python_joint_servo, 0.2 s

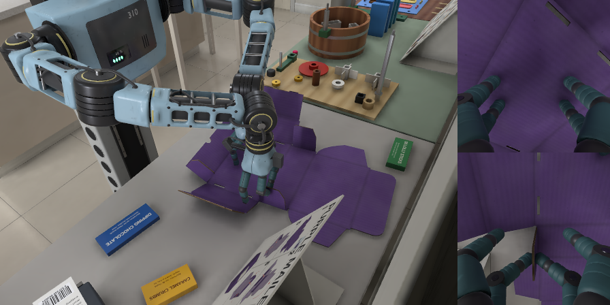R joints 90 7 -105 49 100 -79 -58, 588 -68 864, 0 0 -100, -15 99 0, 75, tips 18 -46 131, 19 46 131, -19 8 129, -19 -7 128. L joints 85 23 -103 89 -95 75 112, 474 58 816, 1 0 -100, 71 71 1, 81, tips 18 46 131, 19 -51 130, -19 -49 130, -19 45 131. Torso joints 660. Base. Camera 903 -520 1486, -49 55 -67, 79 61 -8
right.servo_j([1.566, 0.126, -1.830, 0.861, 1.742, -1.370, -1.007])
right.gripper.move(0.075)
right.move_thumb(0.018, -0.046, 0.131)
right.move_index(0.019, 0.046, 0.131)
right.move_middle(-0.019, 0.008, 0.129)
right.move_ring(-0.019, -0.007, 0.128)
left.servo_j([1.481, 0.398, -1.802, 1.547, -1.657, 1.302, 1.956])
left.gripper.move(0.081)
left.move_thumb(0.018, 0.046, 0.131)
left.move_index(0.019, -0.051, 0.130)
left.move_middle(-0.019, -0.049, 0.130)
left.move_ring(-0.019, 0.045, 0.131)
torso.move(0.660)
base.move(0.000, 0.000, 0.000)

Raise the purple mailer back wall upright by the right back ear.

right.servo_j([1.601, 0.209, -1.846, 1.050, 1.738, -1.356, -0.908])
right.move_thumb(0.018, -0.045, 0.131)
right.move_middle(-0.019, -0.004, 0.124)
right.move_ring(-0.019, 0.005, 0.123)
left.servo_j([1.461, 0.397, -1.811, 1.530, -1.665, 1.281, 1.951])
left.gripper.move(0.078)
left.move_thumb(0.019, 0.047, 0.131)
left.move_index(0.019, -0.046, 0.131)
left.move_middle(-0.019, -0.046, 0.131)
left.move_ring(-0.019, 0.047, 0.131)
torso.move(0.661)
